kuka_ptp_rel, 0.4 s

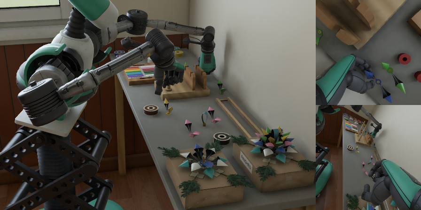R joints 144 79 -106 112 135 -80 -37, 415 -229 254, -8 8 -99, 25 97 6, 13, tips 17 27 106, 17 66 108, 6 44 74, -10 40 66, -22 39 59. L joints 109 65 -105 67 83 -84 -75, 519 575 29, -17 75 -64, -14 63 77, 20, tips 15 -29 125, 24 -65 126, 6 -63 125, -9 -40 66, -21 -39 59. Torso joints 154. Base. Camera 532 -1456 774, -10 90 -42, 99 11 0

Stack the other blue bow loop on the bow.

R: GRIP(12.8)
L: PTP_REL {A1 -0.09, A2 -0.17, A3 0.02, A4 -0.25, A5 0.03, A6 0.07, A7 -0.07}
L: GRIP(9.8)
L: SET_thumb({thumb_x -0.1, thumb_y -7.1, thumb_z 0.0})
L: SET_index({index_x 0.0, index_y 6.1, index_z 0.0})
L: SET_middle({middle_x -0.1, middle_y 5.7, middle_z 0.1})
